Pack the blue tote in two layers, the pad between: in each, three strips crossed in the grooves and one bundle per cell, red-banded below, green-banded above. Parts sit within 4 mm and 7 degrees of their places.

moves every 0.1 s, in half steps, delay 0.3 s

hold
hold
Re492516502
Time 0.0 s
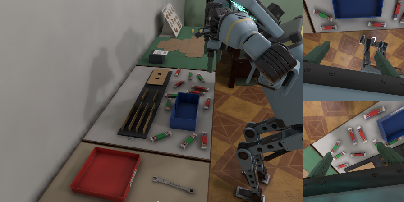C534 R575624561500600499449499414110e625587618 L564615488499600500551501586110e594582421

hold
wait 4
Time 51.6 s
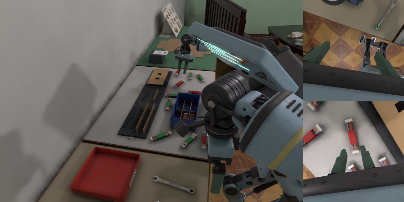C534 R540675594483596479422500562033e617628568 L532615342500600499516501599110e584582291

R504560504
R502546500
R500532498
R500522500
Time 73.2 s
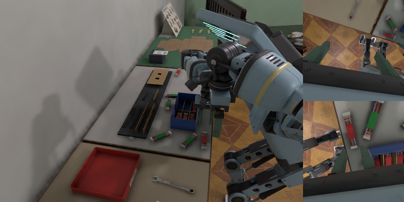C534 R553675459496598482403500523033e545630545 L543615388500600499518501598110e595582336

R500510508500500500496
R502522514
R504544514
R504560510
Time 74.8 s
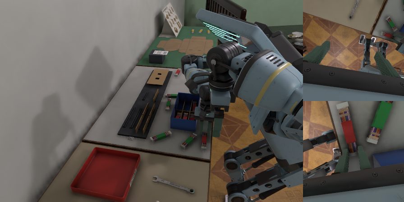C534 R554691460496598481403500523022e546640546 L543615388500600499518501598110e595582336

hold
R500486500
R500468500
R500442500
R498420504
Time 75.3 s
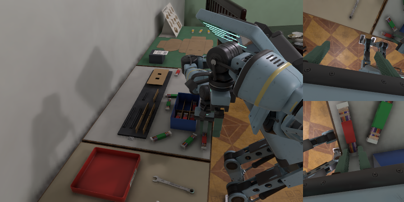C534 R554691460496598482403500523022e546640546 L543615388500600499518501598110e595582336

R494414526502500500500
R491424552504500500500
R487452580508502498500
R484478600508502498500
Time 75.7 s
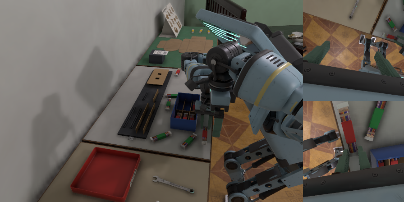C534 R554680460496598482403500523022e545633546 L543615388500600499518501598110e595582336

R484492606508502498500
R484494608510502496500
R484494608510500496500e551492587
R482494606510500498500
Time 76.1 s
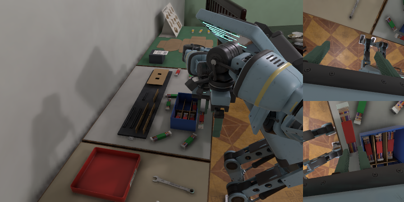C534 R551669476496599486403500524022e549627560 L543615388500600500518501598110e595582336

R482494606510502498500
R484494606508502498500
R484494602508502498500
R485494592508502498500
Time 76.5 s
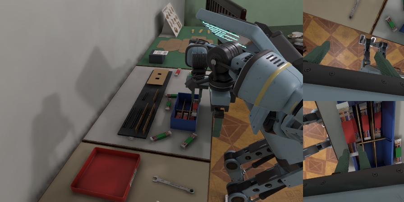C534 R547667499498600492403500524022e560626579 L543615388500600500518501598110e595582336

R489496568506500498500
R493498544506500500500
R496498520504500500500
hold
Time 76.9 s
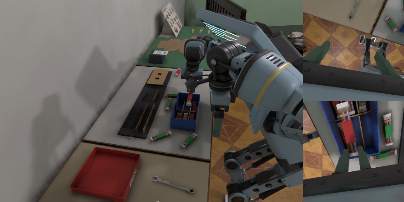C534 R544666521499600498403500526022e573627592 L543615388500600499518501598110e595582336

hold
hold
hold
R500516498
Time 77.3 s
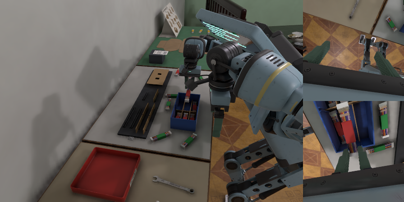C534 R543665527500600500403500526022e576627595 L543615388500600499518501598110e595582336

R500532498e502510502
R500552498e504518504
R500564500
R502568500
R502560500
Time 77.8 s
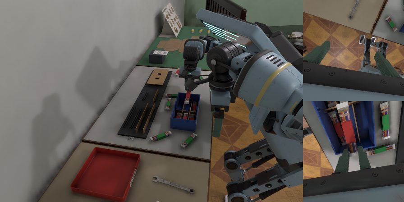C534 R543669527500600500403500526022e576628595 L543615388500600499518501598110e595582336

R500542500
R500524500498500500503
R500512500
R500504500500500500500
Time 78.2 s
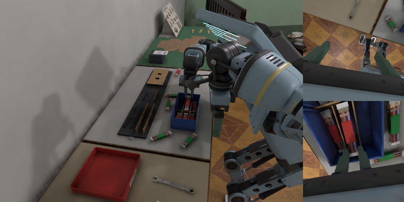C534 R543682527500600500403500526022e577634595 L543615388500600499518501598110e595582336

hold
hold
hold
hold
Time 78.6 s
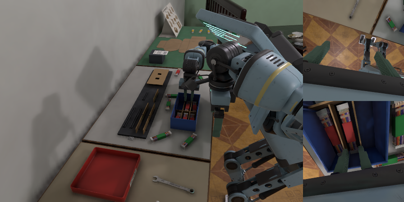C534 R543686527500600500403500526025e578636596 L543615388500600499518501598110e595582336

R500484500
R500464500
R498432502
R498414510
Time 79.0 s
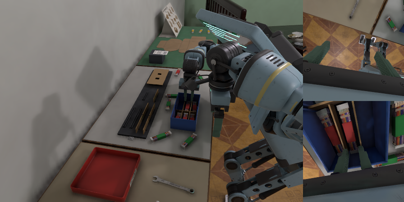C534 R543686527500600500403500526025e578636596 L543615388500600499518501598110e595582336

R499430544498502500500e536464527
R499464584494502502508e575484547
R498490608492502502500e597500555
R500504612492502500500e599506547
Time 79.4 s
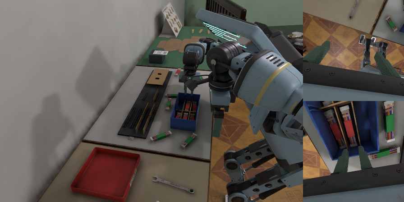C534 R543673528500600500403500526025e577631596 L543615388500600499518501598110e595582336

R498508610492502502500e593502535
R498510612494504502500
R500512614494504502500
R498510612492502502500
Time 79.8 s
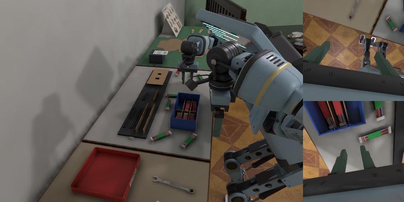C534 R543669548499600494404500527033e595629606 L543615388500600499518501598110e595582336

R498508612492502502500
R498508612494502502500
R498508612494502502500
R498510614494504502500
